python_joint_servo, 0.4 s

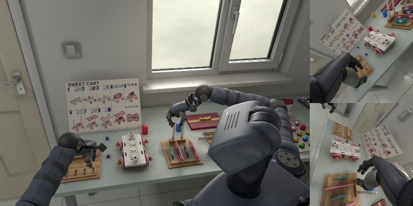R joints 96 53 -84 107 86 -63 17, 550 -160 196, 0 0 -100, 78 63 0, 18, tips 15 30 124, 24 63 126, 6 63 125, -10 40 66, -21 39 60. L joints 80 66 -71 108 85 -64 7, 541 259 162, 1 0 -100, -82 57 -1, 11, tips 15 -28 124, 16 -66 125, 6 -43 74, -10 -41 66, -21 -39 60. Torso joints 577. Base. Camera -158 381 868, 73 -43 -53, -50 -87 2
right.servo_j([1.669, 0.920, -1.466, 1.861, 1.499, -1.106, 0.300])
right.gripper.move(0.018)
right.move_thumb(0.015, 0.030, 0.124)
right.move_index(0.024, 0.063, 0.126)
right.move_middle(0.006, 0.063, 0.125)
right.move_ring(-0.010, 0.040, 0.066)
right.move_little(-0.021, 0.039, 0.060)
left.servo_j([1.402, 1.150, -1.239, 1.887, 1.480, -1.113, 0.127])
left.gripper.move(0.011)
left.move_thumb(0.015, -0.028, 0.124)
left.move_index(0.016, -0.066, 0.125)
left.move_middle(0.006, -0.043, 0.074)
left.move_ring(-0.010, -0.041, 0.066)
left.move_little(-0.021, -0.039, 0.060)
torso.move(0.577)
base.move(0.000, 0.000, 0.000)

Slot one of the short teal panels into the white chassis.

right.servo_j([1.583, 0.909, -1.464, 1.815, 1.558, -1.038, 0.080])
right.move_ring(-0.010, 0.041, 0.066)
right.move_little(-0.021, 0.039, 0.059)
left.servo_j([1.402, 1.150, -1.239, 1.884, 1.482, -1.115, 0.123])
left.move_index(0.016, -0.065, 0.125)
left.move_middle(0.006, -0.044, 0.074)
